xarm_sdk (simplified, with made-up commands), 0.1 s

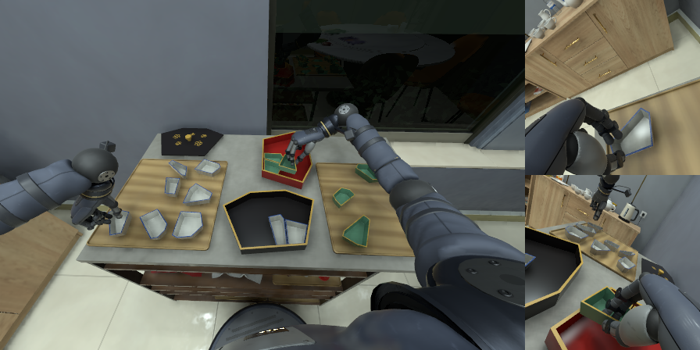R 564 -265 884, -13 31 -94, 24 93 27, 0, tips 14 41 124, 23 55 125, 6 54 125, -10 43 56, -22 42 51. L 499 325 879, 0 -10 -99, 1 -99 10, 13, tips 15 -33 124, 24 -61 125, 6 -62 125, -10 -40 66, -21 -39 59. Base. Head -16 49. Camera 126 -21 1369, 63 -18 -75, -27 -96 0
right.set_servo_cartesian([564.2, -265.3, 884.5, 164.1, -11.0, 168.6])
right.set_gripper_position(0)
right.move_thumb(14.5, 41.3, 124.5)
right.move_index(23.0, 54.8, 125.3)
right.move_middle(6.3, 54.1, 125.4)
right.move_ring(-10.0, 43.0, 56.1)
right.move_little(-22.1, 41.7, 50.6)
left.set_servo_cartesian([499.3, 324.7, 878.9, 174.0, -0.1, 0.6])
left.set_gripper_position(119)
left.move_thumb(15.0, -32.8, 124.0)
left.move_index(23.6, -61.0, 125.3)
left.move_middle(6.5, -61.6, 125.3)
left.move_ring(-9.6, -40.0, 66.2)
left.move_little(-21.4, -39.0, 59.1)
base.move(0.0, 0.0, 0.0)
head.move(-15.5, 48.9)

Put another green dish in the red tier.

right.set_servo_cartesian([564.1, -265.3, 884.6, 164.0, -11.0, 168.6])
right.move_thumb(15.9, 56.4, 118.6)
right.move_index(22.0, 48.4, 123.1)
right.move_middle(6.1, 46.3, 121.4)
right.move_ring(-10.1, 43.2, 56.1)
right.move_little(-21.8, 41.7, 50.5)
left.set_servo_cartesian([506.0, 346.6, 877.8, 172.9, -0.2, 9.6])
left.move_thumb(15.0, -33.3, 124.1)
left.move_index(23.6, -61.1, 125.3)
left.move_middle(6.5, -61.7, 125.2)
left.move_little(-21.2, -39.0, 59.2)
base.move(0.0, -0.1, 0.0)
